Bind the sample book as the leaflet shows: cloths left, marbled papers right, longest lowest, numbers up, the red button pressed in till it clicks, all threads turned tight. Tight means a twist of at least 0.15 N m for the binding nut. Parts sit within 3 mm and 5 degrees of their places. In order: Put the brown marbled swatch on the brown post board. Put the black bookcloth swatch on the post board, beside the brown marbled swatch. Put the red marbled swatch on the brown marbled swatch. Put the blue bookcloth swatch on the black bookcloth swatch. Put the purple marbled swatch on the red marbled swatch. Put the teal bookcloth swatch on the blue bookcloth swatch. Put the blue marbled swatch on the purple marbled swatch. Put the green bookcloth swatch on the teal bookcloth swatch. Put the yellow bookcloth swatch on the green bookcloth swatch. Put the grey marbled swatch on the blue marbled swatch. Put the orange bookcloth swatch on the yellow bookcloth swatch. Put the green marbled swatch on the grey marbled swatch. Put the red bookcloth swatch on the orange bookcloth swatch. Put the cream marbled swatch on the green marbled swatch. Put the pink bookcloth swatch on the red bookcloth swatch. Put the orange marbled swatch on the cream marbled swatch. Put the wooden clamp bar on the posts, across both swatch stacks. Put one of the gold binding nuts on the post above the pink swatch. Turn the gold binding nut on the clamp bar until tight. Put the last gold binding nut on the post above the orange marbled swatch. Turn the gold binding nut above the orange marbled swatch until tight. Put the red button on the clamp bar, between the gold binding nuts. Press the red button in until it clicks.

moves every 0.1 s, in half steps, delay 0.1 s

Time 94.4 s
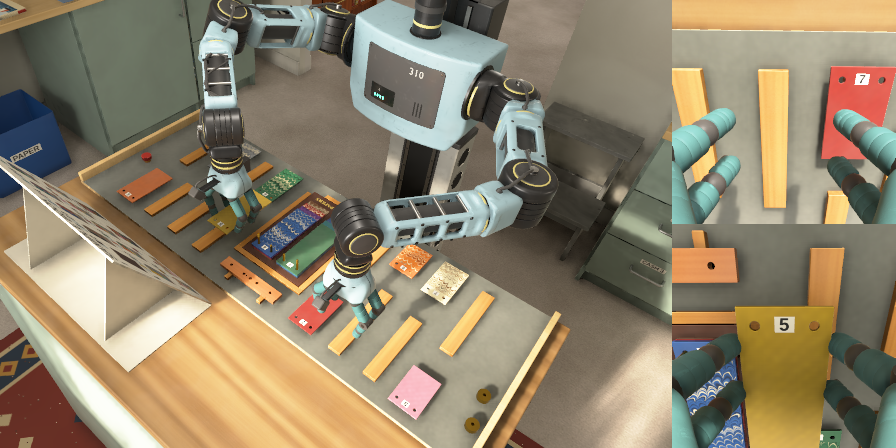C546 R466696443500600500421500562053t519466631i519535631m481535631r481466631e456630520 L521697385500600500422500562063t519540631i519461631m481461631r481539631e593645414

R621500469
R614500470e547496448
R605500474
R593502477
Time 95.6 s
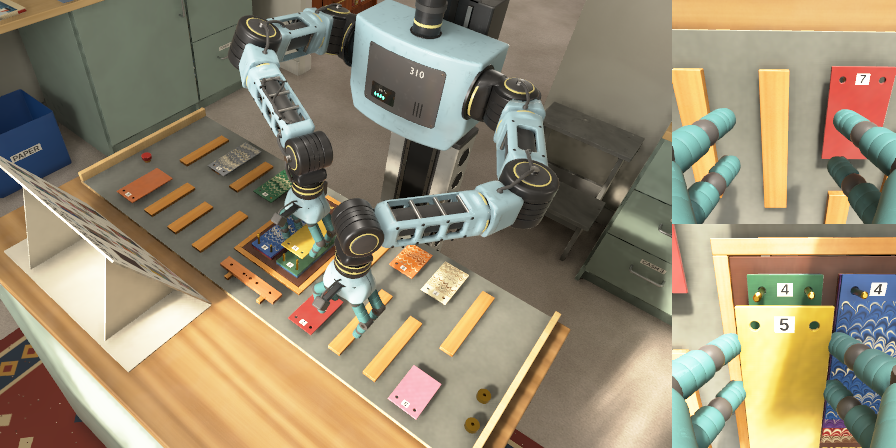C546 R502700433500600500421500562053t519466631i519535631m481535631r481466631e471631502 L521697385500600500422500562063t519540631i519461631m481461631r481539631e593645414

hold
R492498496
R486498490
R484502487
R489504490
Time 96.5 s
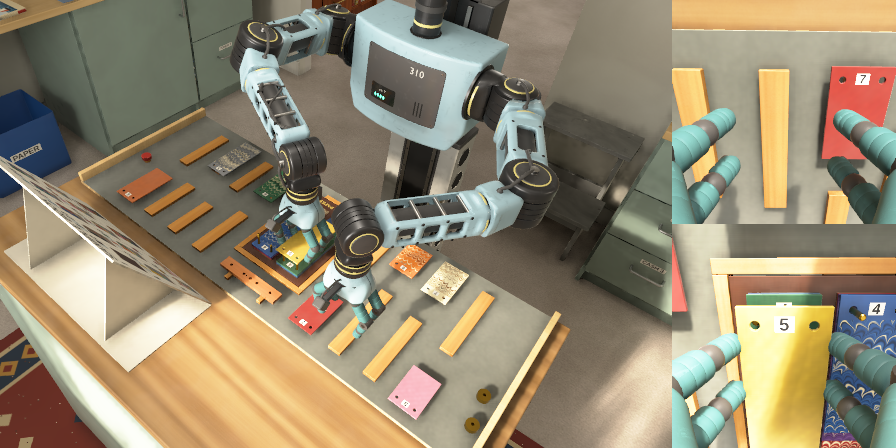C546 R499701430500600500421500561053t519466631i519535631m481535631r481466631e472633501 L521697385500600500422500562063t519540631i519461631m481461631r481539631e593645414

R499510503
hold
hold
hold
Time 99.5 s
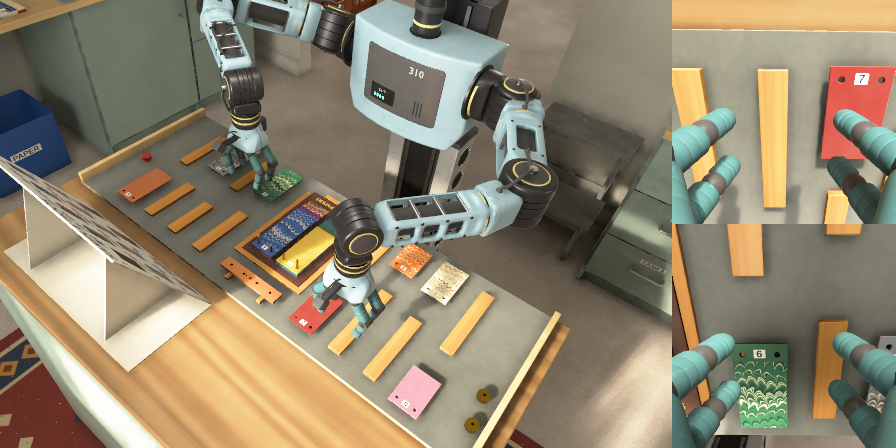C546 R466696481500600499421501562063t519461631i519539631m481540631r481461631e446629554 L521697385500600500422500562063t519540631i519461631m481461631r481539631e593645414

R441512596
R448520582
R458526568
R467528552
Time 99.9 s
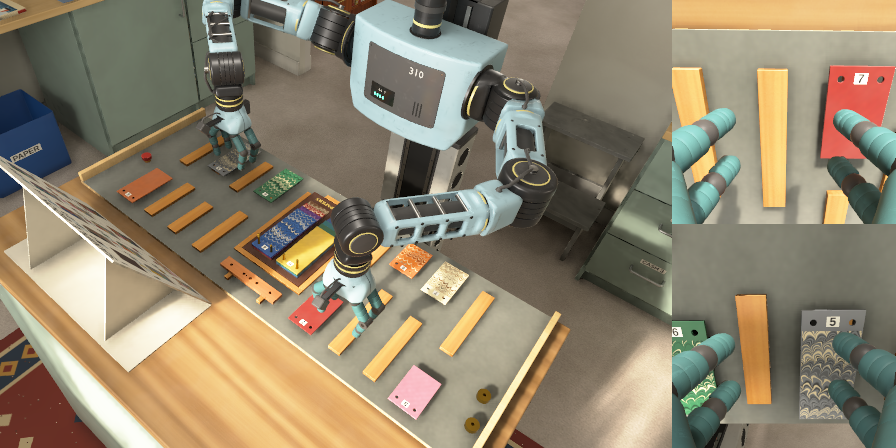C546 R456698497500600499422501562063t519461631i519539631m481540631r481461631e447635574 L521697386500600500422500562063t519540631i519461631m481461631r481539631e592645414

R478524539
R486516526
R494510516
hold
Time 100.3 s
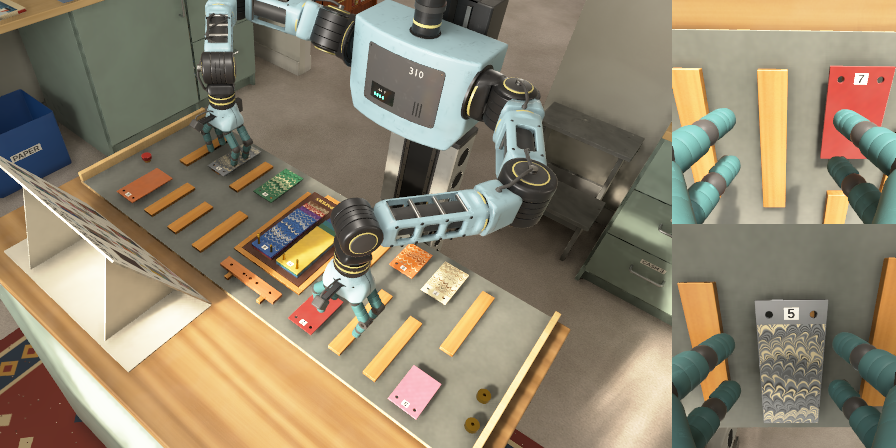C546 R451702504501600500422501562063t519461631i519539631m481540631r481461631e449640581 L521697386500600500422500562063t519540631i519461631m481461631r481539631e592645414

hold
R501498502
hold
hold
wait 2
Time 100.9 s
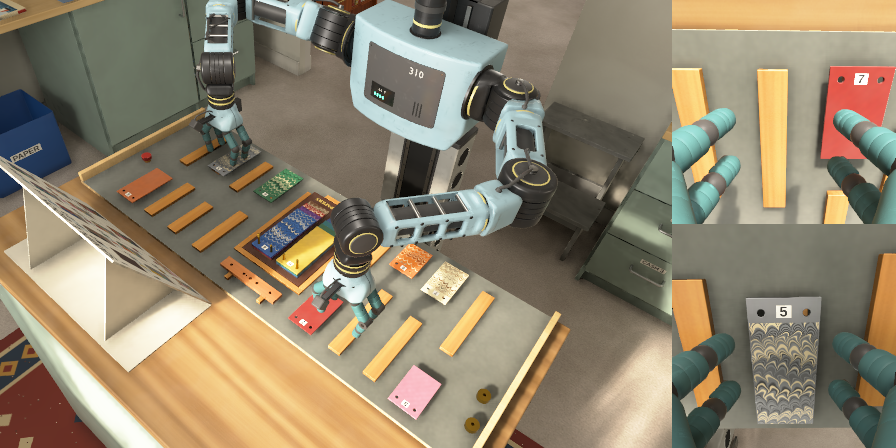C546 R451702505500600500422500562063t519461631i519539631m481540631r481461631e449640582 L521697386500600500422500562063t519540631i519461631m481461631r481539631e592645414

R504498499
hold
hold
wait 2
R501510502
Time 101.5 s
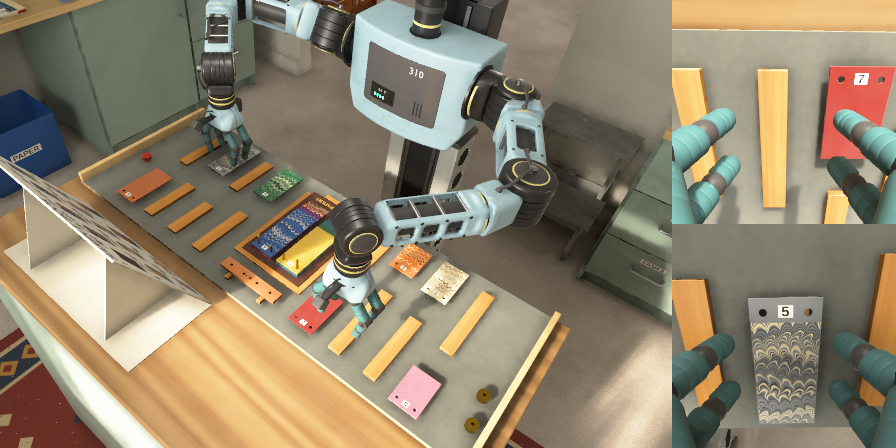C546 R451702505500600500422500562063t519461631i519539631m481540631r481461631e449640582 L521697386500600500422500562063t519540631i519461631m481461631r481539631e592645414

R502522503
R502536503
R502540503
R502538503
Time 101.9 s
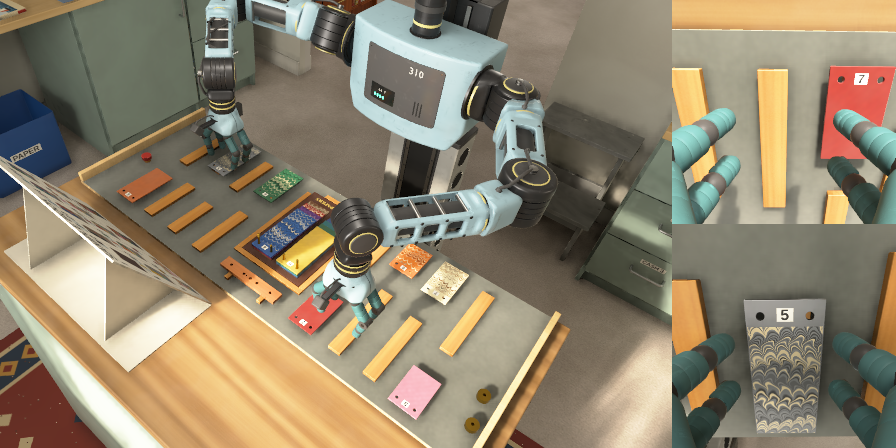C546 R451706505500600500422500562063t519461631i519539631m481540631r481461631e449641581 L521697386500600500422500562063t519540631i519461631m481461631r481539631e592645414

R502528503t500505500i500495500m500495500r500505500
R501516502
Rt500505500i500495500m500495500r500505500
Rt500501500i500499500m500499500r500501500
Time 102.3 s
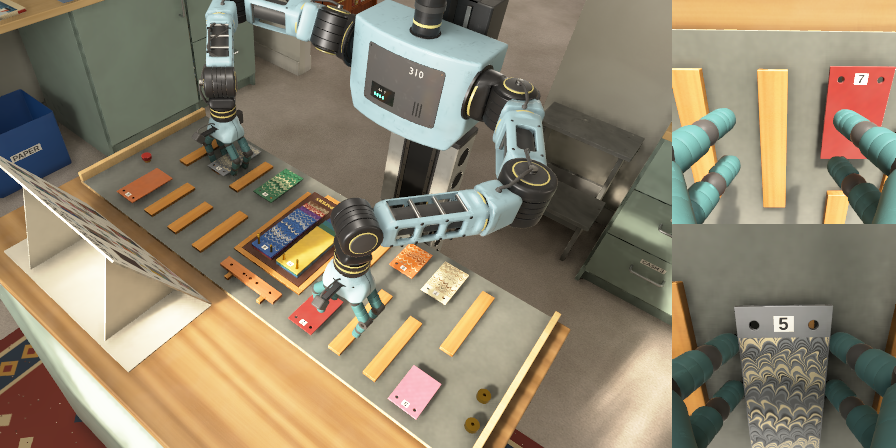C546 R451711506500600500422500562056t519464631i519536631m481537631r481464631e449642581 L521697386500600500422500562063t519540631i519461631m481461631r481539631e592645414

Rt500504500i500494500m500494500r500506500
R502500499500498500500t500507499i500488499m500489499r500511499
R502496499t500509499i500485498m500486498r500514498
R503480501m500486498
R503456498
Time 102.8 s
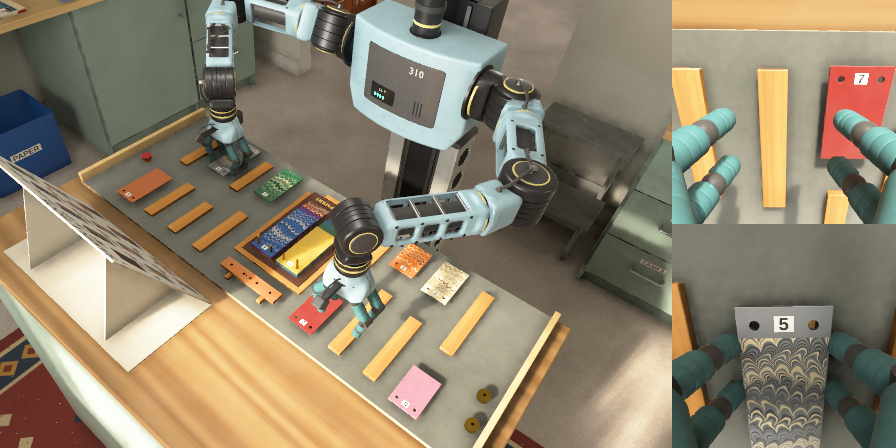C546 R451711505500600500421500562053t519466631i519535631m481535631r481466631e448642581 L521697386500600500422500562063t519540631i519461631m481461631r481539631e592645414

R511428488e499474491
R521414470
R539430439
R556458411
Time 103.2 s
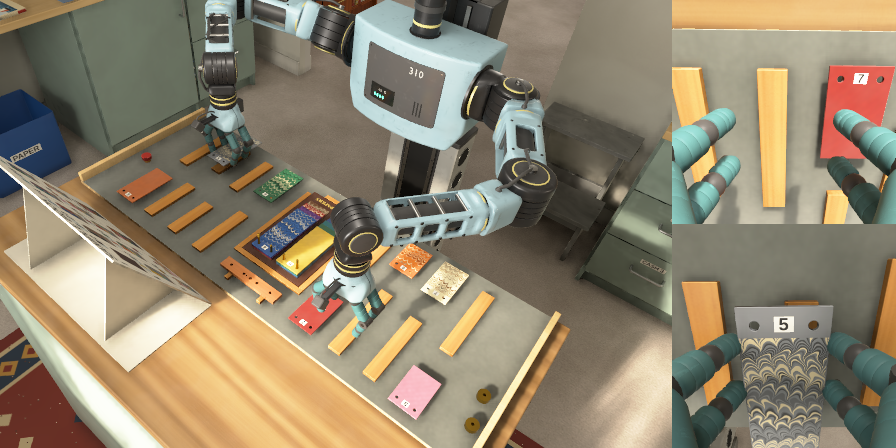C546 R453700503500600500421500562053t519466631i519535631m481535631r481466631e448639580 L521697386500600500422500562063t519540631i519461631m481461631r481539631e592645414

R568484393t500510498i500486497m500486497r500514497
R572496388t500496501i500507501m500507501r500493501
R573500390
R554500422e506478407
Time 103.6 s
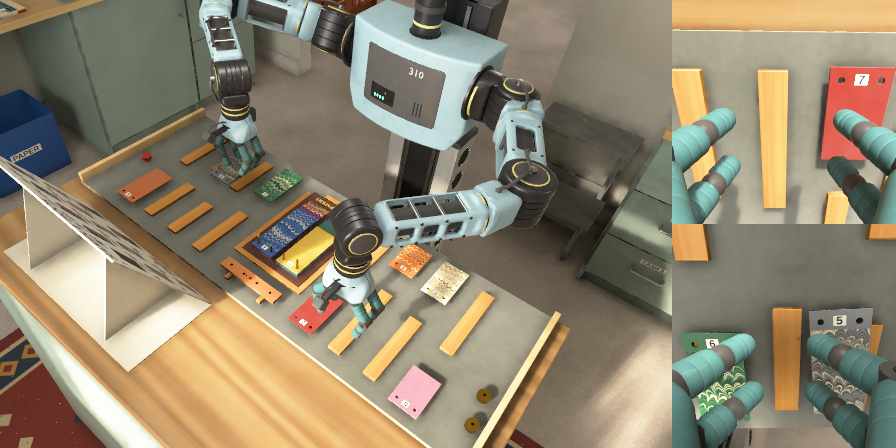C546 R463696485500600501421499561037t519472630i519525630m481526630r481475630e446631561 L521697385500600500422500562063t519540631i519461631m481461631r481539631e592645414

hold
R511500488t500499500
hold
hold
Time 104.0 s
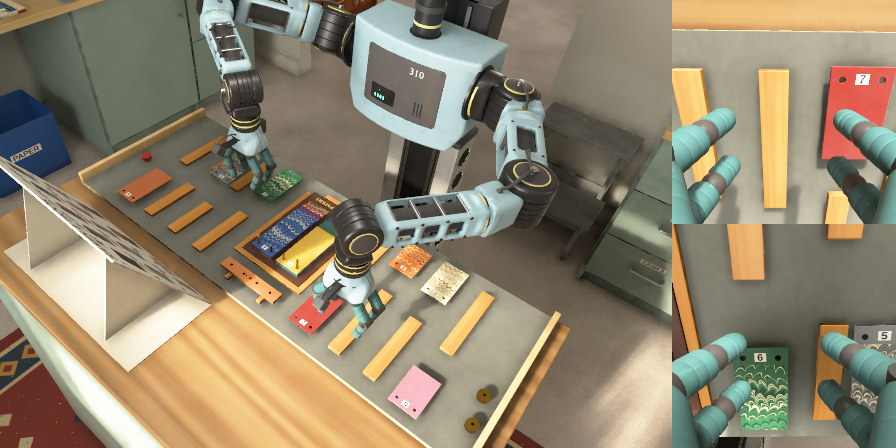C546 R468696477500600501421500561048t519468631i519532631m481532631r481468631e446628549 L521697385500600500422500562063t519540631i519461631m481461631r481539631e593645414

hold
R490500518t500492500i500508500m500508500r500492500
R476498537500498500500
R458500563500496500500
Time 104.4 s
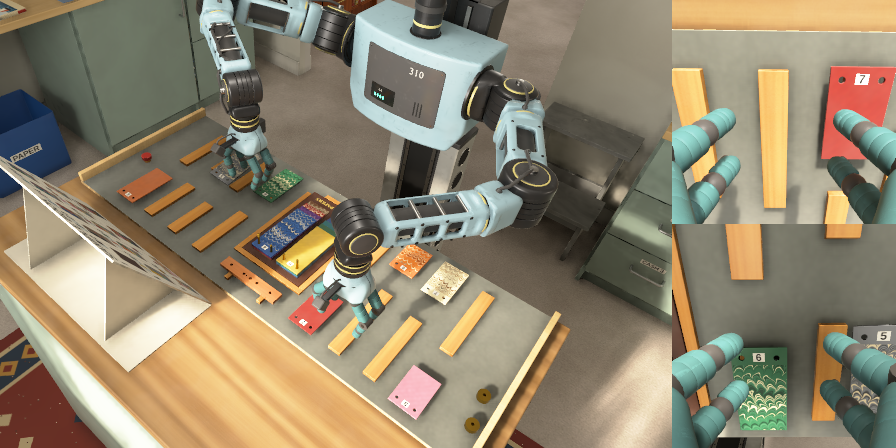C546 R467697478500600500421500561055t519464631i519535631m481536631r481465631e446628550 L521697385500600500422500562063t519540631i519461631m481461631r481539631e592645414

R446502578500494500500
R444510582500492500500
R451518575501492502500
R460524560501492502500
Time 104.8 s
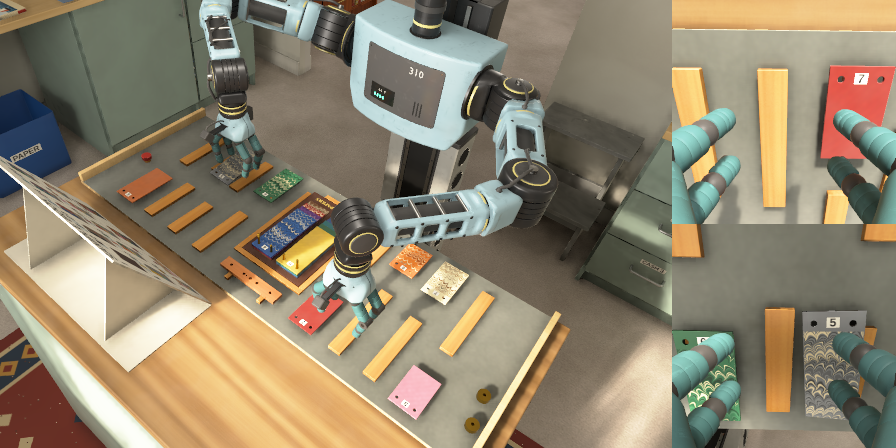C546 R459697491500600500419501559063t519460631i519539631m481540631r481461631e445632564 L521697386500600500422500562063t519540631i519461631m481461631r481539631e593645414

R469526547501492502500
R479522533
R487518523501496502500
R494510513
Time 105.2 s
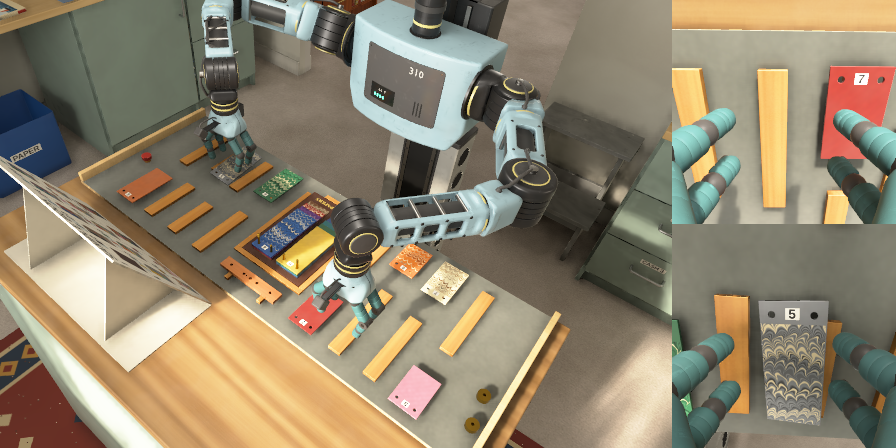C546 R453702498500600500417500555063t519460631i519539631m481540631r481461631e447637574 L521697386500600500422500562063t519540631i519461631m481461631r481539631e592645414

R498504508500498500500
hold
hold
hold
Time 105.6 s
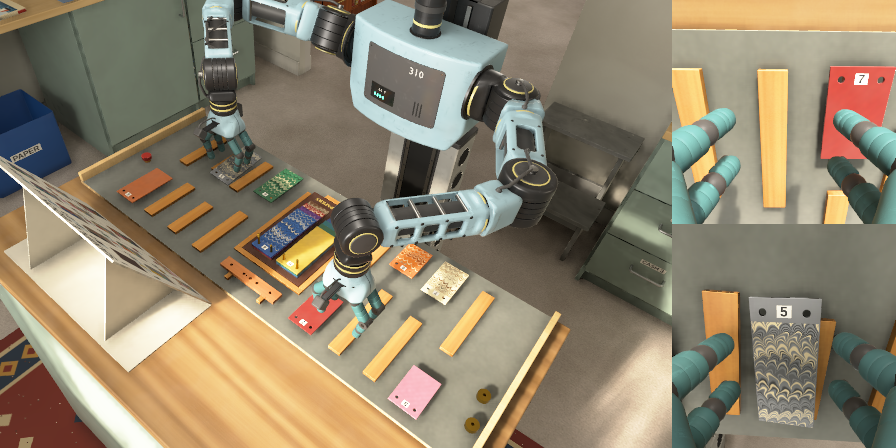C546 R453703499500600500416500554063t519460631i519539631m481540631r481461631e447638575 L521697386500600500422500562063t519540631i519461631m481461631r481539631e592645414

R509502511508500512500t500499500i500502500m500501500r500498500
R516508521514500522500e496486476
R520518527519500528500e495482470
R519528526519500528500
R514530517
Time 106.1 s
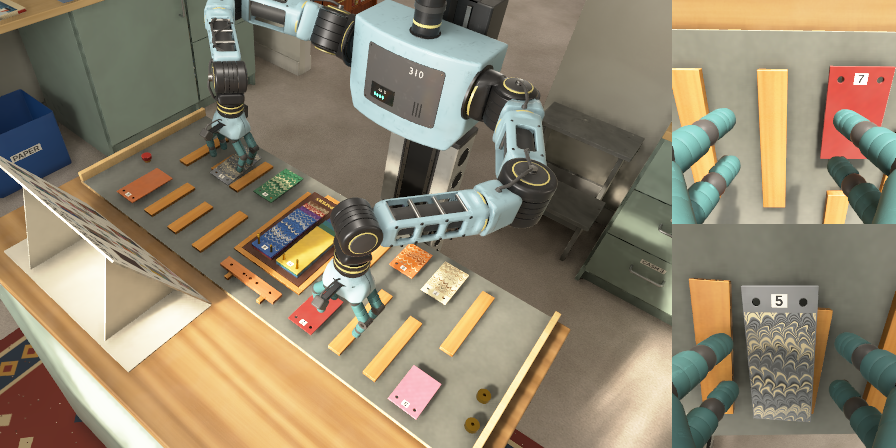C546 R454704502491599506417489554066t519459631i519541631m481540631r481459631e447636573 L521697386500600500422500562063t519540631i519461631m481461631r481539631e592645414

R507528510507498510500
R500518507
R492514510501500502500
R487512513e500516507
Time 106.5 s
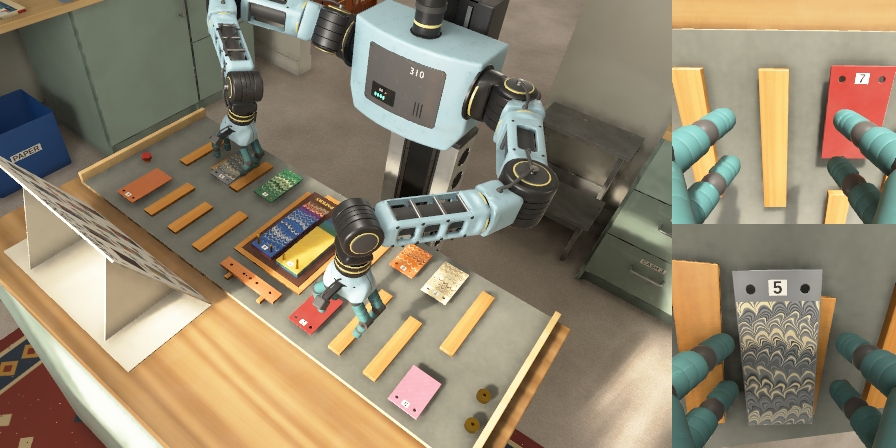C546 R456707504483598510418480553065t519460631i519541631m481540631r481459631e446636570 L521697385500600500422500562063t519540631i519461631m481461631r481539631e592645414

R483512514t500499501e499516510
R481512515e499516510
R479512516
R479512516t500506501
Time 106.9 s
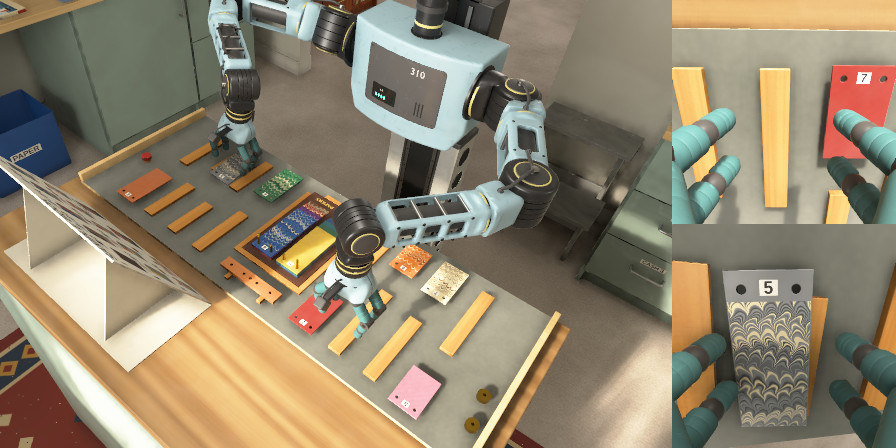C546 R454707505483598509417481553071t519454630i519541631m481540631r481459631e446638573 L522697385500600500422500562063t519540631i519461631m481461631r481539631e592645414

R479512516t500509501
R479512516t500513502
R483506514t500507501i500499500m500499500r500501500
R493492507i500495500m500496500r500506500
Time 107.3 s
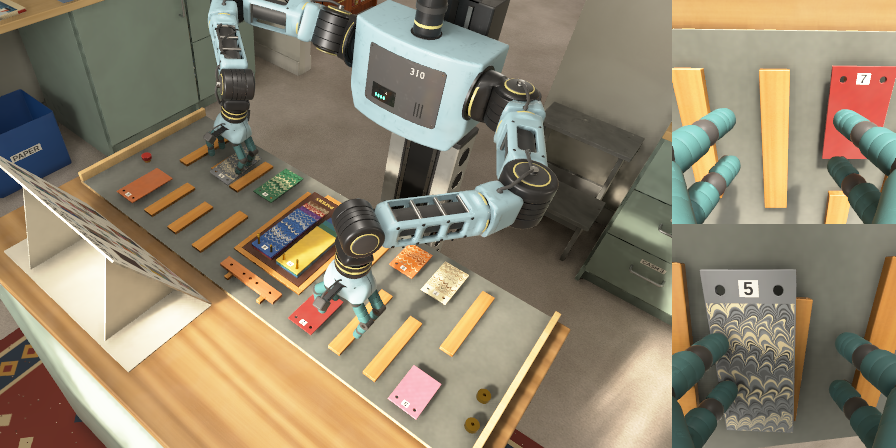C546 R451708507484598510417481553069t519456631i519541631m481540631r481457630e447639575 L521697385500600500422500562063t519540631i519461631m481461631r481539631e592645414

R497482499t500508500i500490500m500490500r500512500
R494474487497500495500t500510499i500485499m500486499r500516499
R489470479490500485500t500500499i500503500m500503500r500498500
R486474478484500475500t500497500
